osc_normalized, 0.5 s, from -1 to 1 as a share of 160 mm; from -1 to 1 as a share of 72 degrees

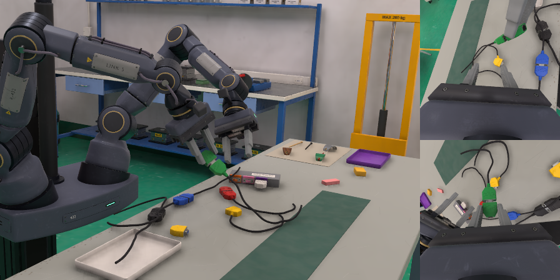R 529 51 153, 24 43 -87, -23 -85 -48, 33. L 560 149 138, 47 -56 -68, -88 -24 -41, 50. Camera 1237 -935 480, -56 79 -23, 81 59 4

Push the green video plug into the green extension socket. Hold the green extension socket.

[-0.073, -0.153, -0.407, -0.350, -0.346, 0.018, 1.00, 0.053, -0.074, -0.068, 0.103, 0.244, 0.285, 0.09]
